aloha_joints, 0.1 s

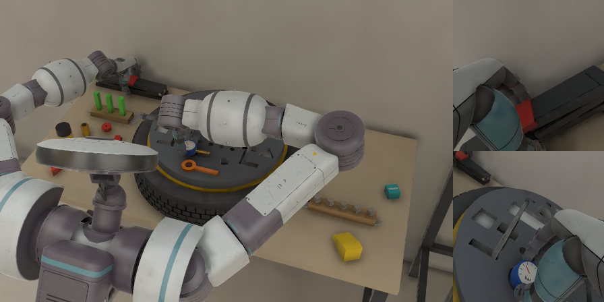R joints 148 36 -98 130 68 -85 96, 622 -1 198, 1 0 -100, 100 1 1, 40, tips 22 27 153, 30 87 155, 5 87 155. L joints 121 49 -92 69 62 -36 35, 1031 408 38, 24 0 -97, -97 1 -24, 68, tips 21 -14 153, 30 -102 155, 6 -102 155. Torso joints 261. Base. Camera -501 -511 1359, 68 23 -70, 32 -95 0
[2.108, 0.851, -1.611, 1.202, 1.074, -0.626, 0.617, 0.57, 0.021, -0.014, 0.153, 0.030, -0.102, 0.155, 0.006, -0.102, 0.155, 2.578, 0.626, -1.712, 2.273, 1.186, -1.485, 1.669, 0.33, 0.022, 0.027, 0.153, 0.030, 0.087, 0.155, 0.005, 0.087, 0.155, 0.261, 0.000, 0.000, 0.000]

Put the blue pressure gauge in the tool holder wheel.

[2.108, 0.851, -1.611, 1.201, 1.075, -0.626, 0.616, 0.58, 0.021, -0.013, 0.153, 0.030, -0.102, 0.155, 0.006, -0.102, 0.155, 2.571, 0.628, -1.714, 2.269, 1.184, -1.471, 1.640, 0.21, 0.025, 0.058, 0.145, 0.029, 0.067, 0.149, 0.006, 0.076, 0.151, 0.261, 0.000, 0.000, 0.000]
